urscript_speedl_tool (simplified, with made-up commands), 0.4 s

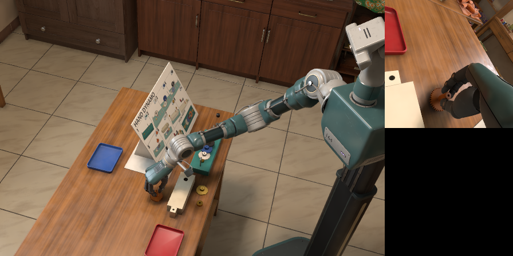R -56 1441 1105, -1 100 1, -90 0 -45, 7, tips 16 36 124, 24 58 125, 7 57 125, -10 40 61, -21 40 55. Base. Camera 1481, 4 70 71, 100 -6 0

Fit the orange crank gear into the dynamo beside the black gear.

speedl(in_tool([-0.054, -0.101, -0.155, 0.00, 0.00, 0.00]), a=5)
rq_move(255)
set_thumb([-0.001, 0.003, -0.001])
set_index([0.000, 0.000, 0.000])
set_middle([0.000, 0.000, 0.000])
set_ring([0.000, 0.002, -0.004])
set_little([-0.001, 0.002, -0.004])
set_base([0.000, 0.000, 0.000])
